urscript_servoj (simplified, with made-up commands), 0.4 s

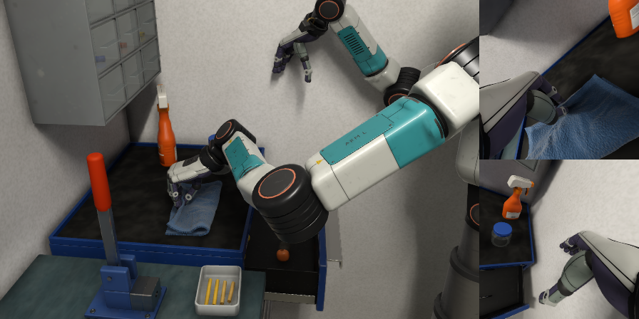R joints 57 0 -33 99 11 -115 36, 565 9 414, 0 0 -100, 100 0 0, 93, tips 15 -10 122, 21 103 119, 4 105 123, -13 105 119, -28 101 98. L joints 36 53 -46 96 14 -75 79, 570 399 179, 14 12 -98, -74 -64 -18, 0, tips 16 -39 123, 22 -53 120, 5 -50 124, -12 -48 120, -28 -50 106. Torso joints 488. Camera -232 933 765, 66 -60 -45, -68 -73 -2
right: servoj([0.9984, -0.0077, -0.5691, 1.7259, 0.1850, -2.0017, 0.6238])
right: rq_move(0)
right: set_thumb([0.015, -0.010, 0.122])
right: set_index([0.021, 0.103, 0.119])
right: set_middle([0.004, 0.105, 0.123])
right: set_ring([-0.013, 0.105, 0.119])
right: set_little([-0.028, 0.101, 0.098])
left: servoj([0.6204, 0.9312, -0.7978, 1.6809, 0.2358, -1.3167, 1.3730])
left: rq_move(255)
left: set_thumb([0.016, -0.039, 0.123])
left: set_index([0.022, -0.053, 0.120])
left: set_middle([0.005, -0.050, 0.124])
left: set_ring([-0.012, -0.048, 0.120])
left: set_little([-0.028, -0.050, 0.106])
set_torso([0.488])

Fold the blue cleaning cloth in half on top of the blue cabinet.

left: servoj([0.6209, 0.9306, -0.7989, 1.6827, 0.2268, -1.3192, 1.3743])
left: set_thumb([0.018, -0.061, 0.113])
left: set_index([0.021, -0.043, 0.118])
left: set_middle([0.005, -0.042, 0.120])
